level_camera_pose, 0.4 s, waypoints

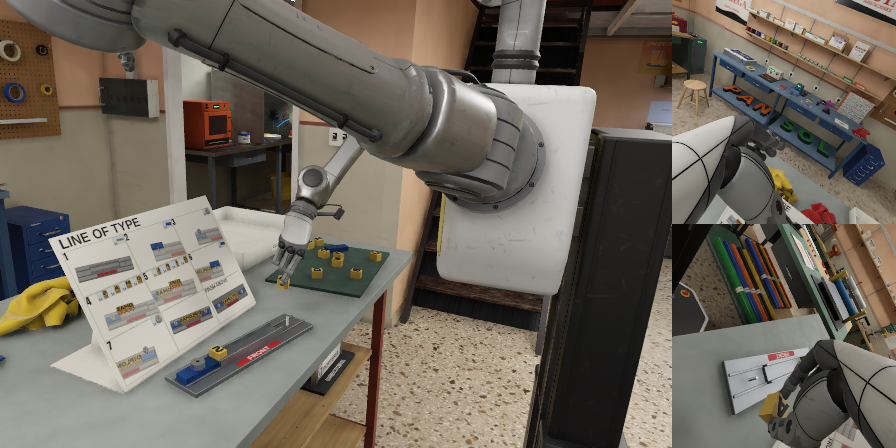R -102 434 1060, -34 94 6, -4 5 -100, 13, tips 15 31 134, 17 71 135, 7 48 68, -11 47 60. L -270 -46 824, -18 57 80, 95 -11 30, 104, tips 9 10 133, 25 -112 135, 6 -113 135, -11 -113 131. Base. Camera 542, 1 27 96, 100 -4 0
R475608515466594506496505400013t500500500i500500500m500500500r500500500 L433489456482557580595489530104t500500500i500500500m500500500r500500500 B500500500

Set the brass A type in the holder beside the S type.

R462610492469595491541505409000t503527490i504473489 L433489456482557580595489529104
